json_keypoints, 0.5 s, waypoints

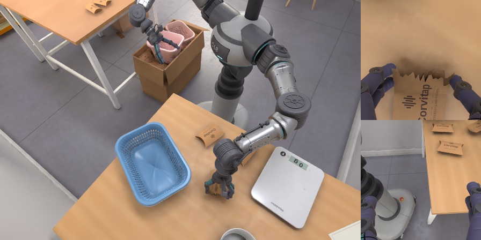R 313 -46 185, -32 74 -59, 90 43 4, 83, tips 0 -50 96, 8 49 97, -8 49 97. L 418 441 40, 25 30 -92, 77 -64 0, 52, tips 0 34 96, 8 -29 97, -8 -30 97. Camera 569 508 699, -24 -47 -85, -86 50 -3
{"right": {"points": [351.1, -134.3, 255.8, 266.2, -67.6, 182.2, 359.5, -23.7, 186.8], "thumb": [0.0, -49.8, 96.1], "index": [7.6, 49.0, 96.9], "middle": [-7.6, 49.0, 96.9]}, "left": {"points": [387.4, 404.9, 150.0, 445.2, 417.8, 39.6, 390.0, 463.8, 39.5], "thumb": [0.0, 33.7, 96.1], "index": [7.6, -29.1, 97.2], "middle": [-7.6, -29.9, 96.8]}}

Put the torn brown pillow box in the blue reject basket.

{"right": {"points": [351.1, -134.4, 255.7, 266.2, -67.7, 182.2, 359.5, -23.7, 186.8]}, "left": {"points": [404.5, 381.1, 234.2, 456.8, 398.3, 123.8, 413.2, 435.4, 123.7], "thumb": [0.0, 23.4, 95.9], "index": [7.6, -22.8, 96.9], "middle": [-7.6, -22.0, 96.5]}}
